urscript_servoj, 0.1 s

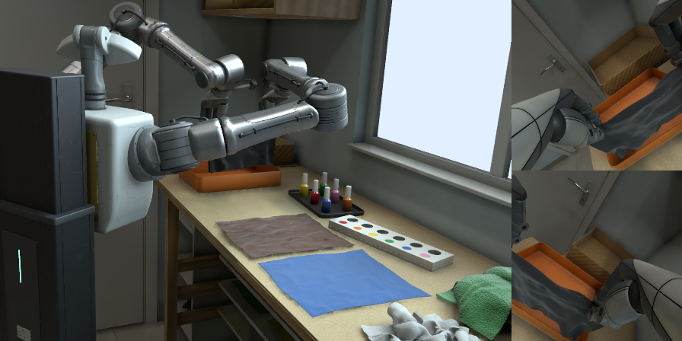R joints 91 68 -66 104 106 -63 2, 659 -171 196, -1 0 -100, 56 83 0, 0, tips 17 43 135, 18 58 136, 7 48 68, -12 47 60. L joints 134 24 -93 107 115 -97 155, 495 -78 195, 0 0 -100, -56 -83 0, 0, tips 20 -57 132, 25 -72 135, 7 -72 134, -11 -70 132. Torso joints 529. Base. Camera -921 -1003 517, 85 47 -25, 49 -87 5
servoj([1.5894, 1.1821, -1.1480, 1.8157, 1.8496, -1.0951, 0.0363]) # right
rq_move(255) # right
set_thumb([0.017, 0.043, 0.135]) # right
set_index([0.018, 0.058, 0.136]) # right
set_middle([0.007, 0.048, 0.068]) # right
set_ring([-0.012, 0.047, 0.060]) # right
servoj([2.3412, 0.4213, -1.6231, 1.8649, 2.0022, -1.6943, 2.6979]) # left
rq_move(255) # left
set_thumb([0.020, -0.057, 0.132]) # left
set_index([0.025, -0.072, 0.135]) # left
set_middle([0.007, -0.072, 0.134]) # left
set_ring([-0.011, -0.070, 0.132]) # left
set_torso([0.529])
set_base([0.000, 0.000, 0.0000])

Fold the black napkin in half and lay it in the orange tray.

servoj([1.5844, 1.1712, -1.1542, 1.8153, 1.8371, -1.0851, 0.0427]) # right
set_thumb([0.019, 0.061, 0.128]) # right
set_index([0.021, 0.040, 0.130]) # right
set_ring([-0.011, 0.046, 0.060]) # right
servoj([2.3566, 0.4265, -1.6534, 1.8742, 2.0069, -1.6644, 2.6874]) # left
set_thumb([0.020, -0.064, 0.129]) # left
set_index([0.024, -0.067, 0.134]) # left
set_base([0.000, 0.000, 0.0003])
